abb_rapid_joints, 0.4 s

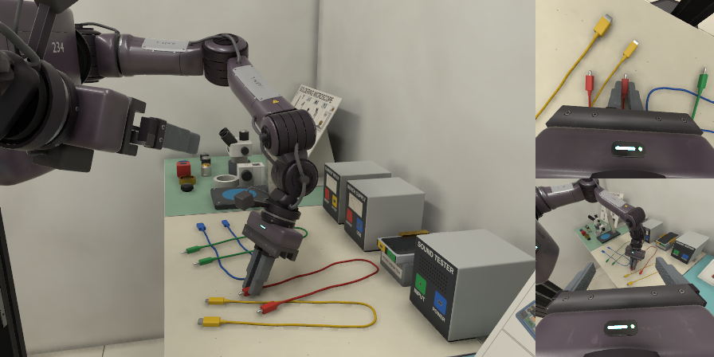R joints -30 73 54 118 -66 53 -120, 395 -258 337, 20 92 -34, 97 -24 -7, 110. L joints 90 13 -114 73 -62 30 -167, 470 1 15, -31 -26 -91, -64 77 0, 11. Torso joints 676. Base. Camera 590 -699 433, -13 95 -30, 99 13 0
T_ROB_R: MoveAbsJ [-29.5,73.0,53.8,118.1,-66.0,53.2,-120.2], vmax, fine, tool0;
T_ROB_R: g_MoveTo 110.0;
T_ROB_L: MoveAbsJ [90.0,12.7,-113.9,72.7,-61.8,30.4,-167.2], vmax, fine, tool0;
T_ROB_L: g_MoveTo 10.7;
Set_torso [676.1];
Set_base [0.0,0.0,0.0];

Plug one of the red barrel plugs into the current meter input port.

T_ROB_R: MoveAbsJ [-29.4,72.8,54.0,118.5,-66.1,53.1,-119.9], vmax, fine, tool0;
T_ROB_L: MoveAbsJ [93.8,23.3,-109.6,84.3,-63.7,27.8,-159.9], vmax, fine, tool0;
T_ROB_L: g_MoveTo 0.0;
Set_base [0.0,-0.1,0.0];
